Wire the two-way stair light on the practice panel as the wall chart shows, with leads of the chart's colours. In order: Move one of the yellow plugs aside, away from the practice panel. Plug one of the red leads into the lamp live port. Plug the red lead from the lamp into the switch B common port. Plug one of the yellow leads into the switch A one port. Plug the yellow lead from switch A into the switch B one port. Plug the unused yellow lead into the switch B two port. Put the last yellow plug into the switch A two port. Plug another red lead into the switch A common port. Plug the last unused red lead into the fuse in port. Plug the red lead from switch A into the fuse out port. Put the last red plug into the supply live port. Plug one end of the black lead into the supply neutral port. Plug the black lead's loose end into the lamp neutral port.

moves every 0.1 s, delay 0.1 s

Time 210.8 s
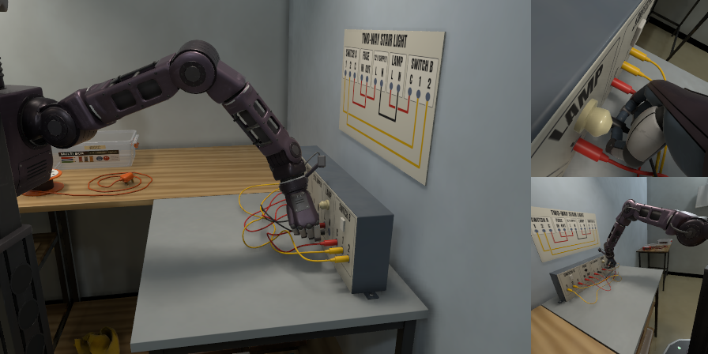C519 R530615477526590534516531406002t514528590i515547592m505538553r491535548l482535543e467521475

hold
R502499501t503519489i504482486r500501499
R504499501t504524484i505478481
R505499502t505524483i506477480
R507499504500500500500t505526482i506476479
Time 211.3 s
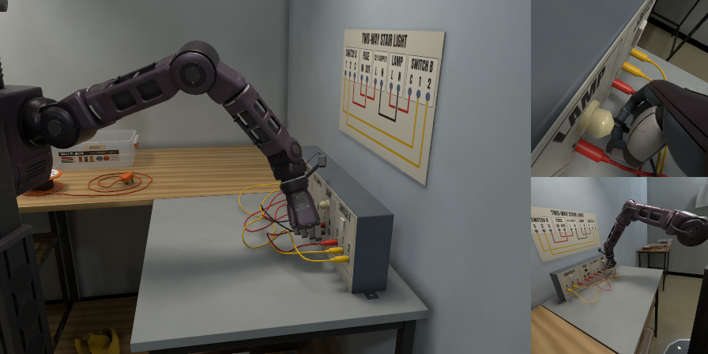C519 R531615477526590534516531406002t514529590i516547592m505538553r491536547l482535543e467522475

R508499505
R508499504
R509498505
R510498506
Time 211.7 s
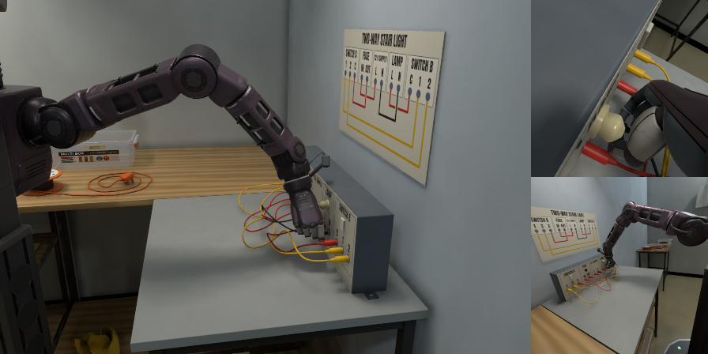C519 R532615478525591534515531406001t513530590i515548592m505538553r491536547l482535543e468524475

hold
R508499506
hold
hold
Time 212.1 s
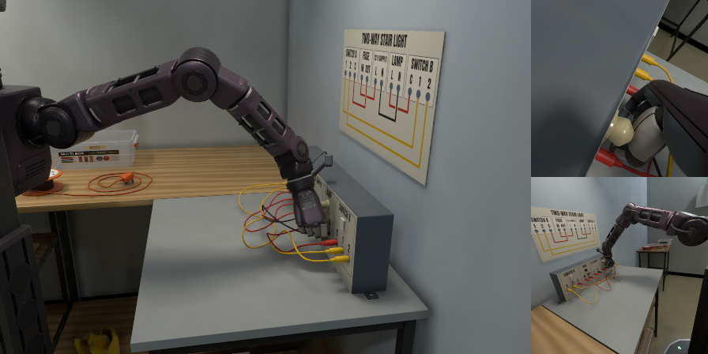C519 R534615479526591534515531406000t511530589i515549592m505538553r491536547l482535543e468525475

hold
R502499502
R499499501
R498500500
R497500499
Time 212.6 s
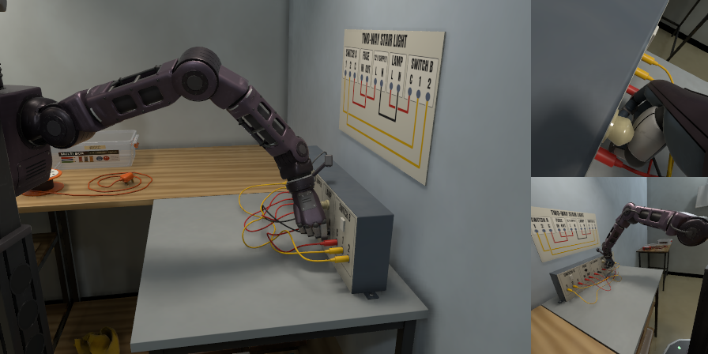C519 R534615479526590534515531406000t512530590i515549592m505538553r491536547l482535543e468524475

hold
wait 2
Rt502514492i503485491
Rt499500500i500499500
Rt500498500i500502500
